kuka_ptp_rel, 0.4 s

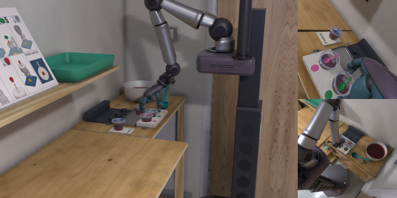R joints -6 68 -5 127 -21 -53 -3, 388 68 54, 1 0 -100, 89 46 0, 66, tips 15 6 125, 24 87 126, 6 87 126, -10 42 57, -22 41 52. Torso joints 856. Base. Camera -175 1931 644, 29 -92 -26, -96 -30 0

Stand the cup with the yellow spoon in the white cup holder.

PTP_REL {A1 0.04, A2 -0.12, A3 -0.01, A4 0.04, A5 -0.06, A6 0.08, A7 0.02}
GRIP(74.6)
SET_thumb({thumb_x 0.0, thumb_y -1.4, thumb_z 0.0})
SET_index({index_x 0.0, index_y 1.4, index_z 0.0})
SET_middle({middle_x 0.0, middle_y 1.6, middle_z 0.0})
SET_ring({ring_x 0.1, ring_y -0.6, ring_z 3.1})
SET_little({little_x 0.5, little_y -1.7, little_z 4.2})
